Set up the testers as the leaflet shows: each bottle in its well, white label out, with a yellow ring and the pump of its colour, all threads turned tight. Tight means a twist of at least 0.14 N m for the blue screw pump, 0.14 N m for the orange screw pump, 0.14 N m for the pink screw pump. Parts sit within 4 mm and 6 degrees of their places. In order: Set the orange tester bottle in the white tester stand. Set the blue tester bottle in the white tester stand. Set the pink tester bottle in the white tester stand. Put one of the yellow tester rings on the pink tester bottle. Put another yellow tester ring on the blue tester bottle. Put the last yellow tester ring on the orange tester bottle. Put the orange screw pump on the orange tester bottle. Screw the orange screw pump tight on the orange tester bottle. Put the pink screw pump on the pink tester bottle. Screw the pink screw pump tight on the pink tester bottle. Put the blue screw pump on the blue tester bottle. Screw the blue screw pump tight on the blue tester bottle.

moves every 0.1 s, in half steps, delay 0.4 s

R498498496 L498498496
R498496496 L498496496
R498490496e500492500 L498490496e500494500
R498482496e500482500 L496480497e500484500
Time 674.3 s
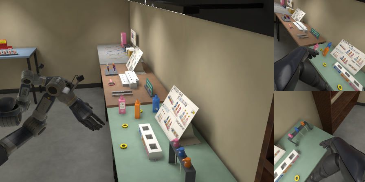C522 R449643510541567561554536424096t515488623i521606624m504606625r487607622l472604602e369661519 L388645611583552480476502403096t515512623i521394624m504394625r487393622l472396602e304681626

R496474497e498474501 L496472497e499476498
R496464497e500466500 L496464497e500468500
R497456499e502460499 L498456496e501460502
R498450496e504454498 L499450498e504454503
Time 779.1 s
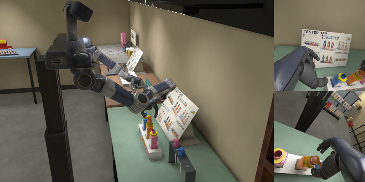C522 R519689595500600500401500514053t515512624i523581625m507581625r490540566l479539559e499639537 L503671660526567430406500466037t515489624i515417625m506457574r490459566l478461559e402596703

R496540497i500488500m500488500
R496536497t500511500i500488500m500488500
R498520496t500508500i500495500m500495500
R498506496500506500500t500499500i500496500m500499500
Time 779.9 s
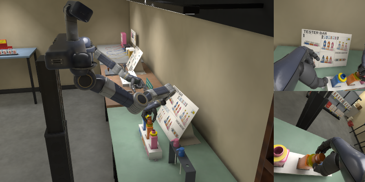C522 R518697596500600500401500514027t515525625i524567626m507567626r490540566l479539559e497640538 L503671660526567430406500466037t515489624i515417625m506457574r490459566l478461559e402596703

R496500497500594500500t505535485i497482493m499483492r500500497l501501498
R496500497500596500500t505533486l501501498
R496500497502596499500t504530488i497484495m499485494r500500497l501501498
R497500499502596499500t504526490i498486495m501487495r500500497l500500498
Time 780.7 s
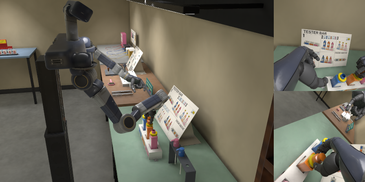C522 R518698595500600500467500594023t515528624i523565625m505565624r490540560l479540554e479660516 L503671660526567430406500466037t515489624i515417625m506457574r490459566l478461559e402596703

R497500499499596498500t503520494r499501499
R496500500499594498500t504524492i498487496m500488496e476510520
R497500499498594501500t504528489i498485495m499486494r500502499
R497500499498596501500t504530488i498484495
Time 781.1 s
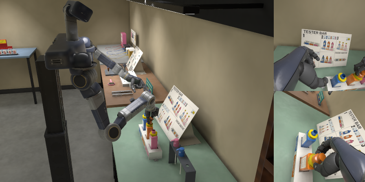C522 R518698595500600500539500592023t515527624i524566625m506566625r490541558l479541552e460670516 L503671660526567430406500466037t515489624i515417625m506457574r490459566l478461559e402596703

R497502499497596499500m499485494
R499500498497594499500m500485494
R497500499497578499500
R497500499498556501500t505528490m500486495
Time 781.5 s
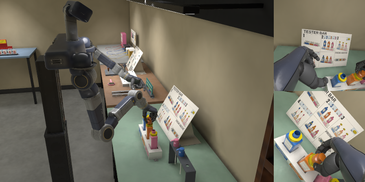C522 R518698595500600501586500552024t515527624i523566625m506566625r490541557l478541551e454673521 L503671660526567430406500466037t515489624i515417625m506457574r490459566l478461559e402596703

R497498499500530500500t504526491i497486495m500487495
R497498499500510500500t504524491m500488495
Rt504522493i498488496m500489496
Rt504521493m501490496
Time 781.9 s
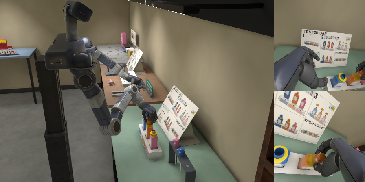C522 R518698595501600500598500478023t514528623i524565625m505566625r490543556l478541551e463670531 L503671660526567430406500466037t515489624i515417625m506457574r490459566l478461559e402596703

Rt502516495i499491497m501492497
Rt500506499i499497499m500497499
R499496498500496500500t499499500i499501500m499501500
R498472496500486500500t499498500i499502500m499502500
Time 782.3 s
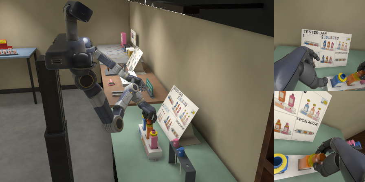C522 R518698596501600501594500465023t515527623i523566625m505566625r490543556l478541551e465669534 L503671660526567430406500466037t515489624i515417625m506457574r490459566l478461559e402596703

R498450496500470500500t500498500i500503500m500503500
R498456496500438500500t500497500i500504500m500504500e493504461
R497476495500408500500t500489500i500512500m500512500r500500503l500500503
R499490494500396500500t500489500i501511500r500499504l500499503
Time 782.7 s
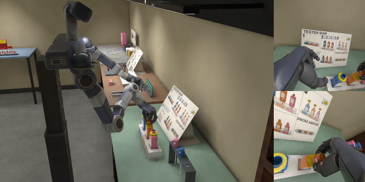C522 R518697596500600500595500468027t515525624i523567625m505567625r490543556l478541551e465669534 L503671660526567430406500466037t515489624i515417625m506457574r490459566l478461559e402596703

R500496496500392500500m501508500r500498507l501498506
R499498498502392499500r500499504l500499503
R499500498502392499500r499501503l500500503
R499500498502392499500r500500502l500500502e555476466
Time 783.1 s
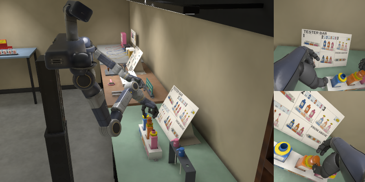C522 R518689595500600500598500520042t515519624i523576625m505575625r490543558l478541552e462670526 L503671660526567430406500466037t515489624i515417625m506457574r490459566l478461559e402596703

R499500498501392502500r500500502
R500500496501392502500
R500498496501394502500r500499501l500500501
R498496496501410502500
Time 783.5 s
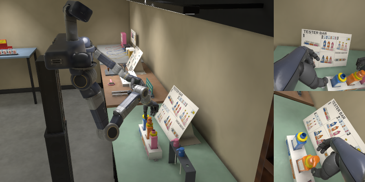C522 R518689595500600499561500580052t515513624i524580625m506580625r490541563l478540557e460670518 L503671660526567430406500466037t515489624i515417625m506457574r490459566l478461559e402596703

R497496499501434502500r500499501
R497498499501464502500
Rl501499501
R498498496500498500500
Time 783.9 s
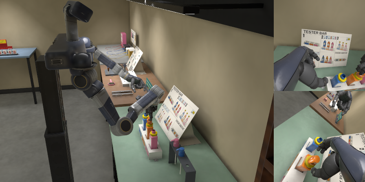C522 R518689595501600499476501597053t515513624i524580625m506580625r490541565l478540559e478661514 L503671660526567430406500466037t515489624i515417625m506457574r490459566l478461559e402596703

hold
R498502496t500505500i500496500m500496500
R498518496t500512500i500488500m500488500
R500534496i500488500
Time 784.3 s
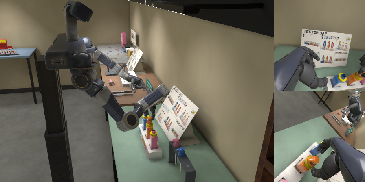C522 R518689595500600500454500589053t515513624i524580625m506580625r490540566l479539560e485655517 L503671660526567430406500466037t515489624i515417625m506457574r490459566l478461559e402596703

R498538496t500510500i500488500m500488500
R499534498t500508500i500496500m500495500
R498522496t500498500i500501500m500501500
R498510496500504500500t501513497i499493498m500494497r500500499l500501499
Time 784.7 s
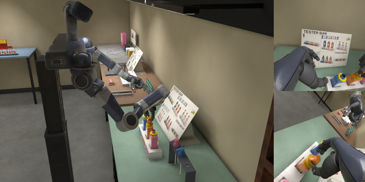C522 R518692595500600500454500589038t515520624i524573625m506573625r490540566l479539560e485656517 L503671660526567430406500466037t515489624i515417625m506457574r490459566l478461559e402596703

R498502496500526500500t504529490i497484495m499485494r500500497l500500497
R498498496500552500500t506541481i497478492m499479490
R496500497500574500500t506539481r500500497l501500497
R496498497501586497500t506540480i497476491m499478490r500500497l501501497
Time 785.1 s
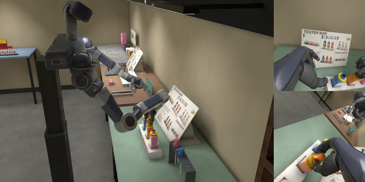C522 R518698595500600500454500589029t515525624i524568625m506568625r490540566l479539560e483657518 L503671660526567430406500466037t515489624i515417625m506457574r490459566l478461559e402596703

R496498497501584497500t505539482i496477492m499478491
R499498498500576500500t505536484i496479493m499479492r500500497l500500498
R502498499500566500500t507532487i496483494m500482493r500500497l500500498
R500500500500554500500t508526491i497487496m500484494l500500498
